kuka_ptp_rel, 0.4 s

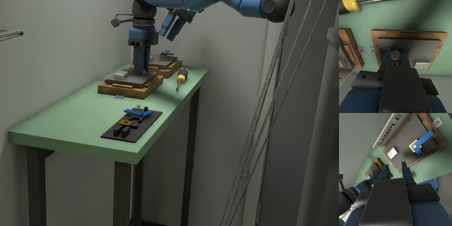R joints 42 -11 118 25 -92 7, 391 -369 134, 45 16 -88, -59 -68 -43, 35. L joints -46 31 55 0 -86 -153, 448 -168 57, 0 0 -100, 33 95 0, 26. Torso joints 820. Base. Camera 275 1188 376, 5 -95 -32, -99 -8 6

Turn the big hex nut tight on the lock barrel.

L: PTP_REL {A1 -0.08, A2 -0.18, A3 0.27, A4 0.02, A5 0.07, A6 -8.15}
L: GRIP(38.1)
